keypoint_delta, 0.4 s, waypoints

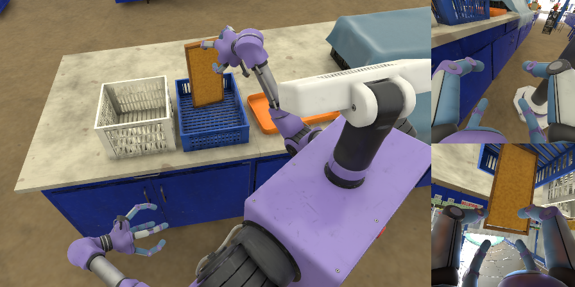R -24 655 1084, -41 52 75, -87 -46 -16, 94, tips 0 -57 179, 56 0 179, 0 57 179, -57 0 178. L -288 1056 512, 80 34 49, 56 -72 -41, 117, tips 0 68 179, 68 0 179, 0 -68 179, -68 0 179. Camera 1854, -4 75 66, 100 5 0

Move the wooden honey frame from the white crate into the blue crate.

R491566481519437541511465522t500499500i500500500m500500500r500500500 L500500500503497498498503502t500500500i500500500m500500500r500500500
